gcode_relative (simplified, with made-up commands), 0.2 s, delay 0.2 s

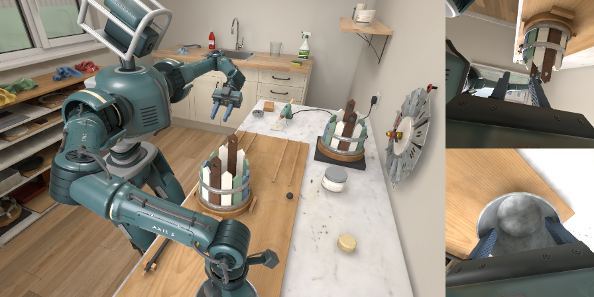R 555 -442 938, 0 0 -100, 79 -61 0, 99. L 315 105 1103, 0 -88 -47, 100 0 -1, 40. Base. Camera 637 -705 1501, -30 80 -53, 93 36 2

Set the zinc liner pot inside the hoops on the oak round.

T1 G91 G1 X-0.8 Y0.3 Z13.7 A0.0 B0.0 C0.0 S103.9
